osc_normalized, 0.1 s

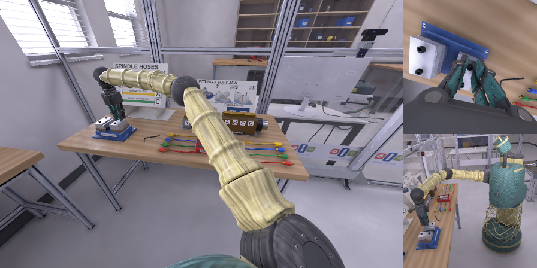R 987 -183 114, 0 -1 -100, -72 -69 1, 18. Base. Head -42 34. Camera 116 -60 479, 62 -55 -56, -67 -74 0

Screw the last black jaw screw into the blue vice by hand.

[-0.003, 0.001, -0.001, 0.001, 0.000, 0.307, 0.68, 0.000, 0.000, 0.000, 0.000, 0.000]
